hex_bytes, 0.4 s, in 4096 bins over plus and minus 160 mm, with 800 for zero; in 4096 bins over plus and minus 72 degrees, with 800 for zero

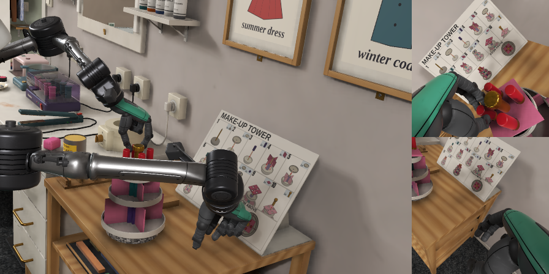R 54 480 833, -25 95 16, 54 0 84, 38, tips 15 21 124, 23 74 125, 6 73 125, -10 40 66, -21 39 60. L -132 462 1223, 4 100 4, -92 5 -38, 10, tips 15 -33 124, 24 -58 125, 6 -58 125, -10 -43 56, -22 -42 51. Base. Camera 1432, 4 32 95, 99 -11 0

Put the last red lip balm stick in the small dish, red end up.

8008008008008008009A1800800800800800800800800800800800800800800800800800800800800800E1F7E188B82880E7AB8148047B3827800800800800800800800800800
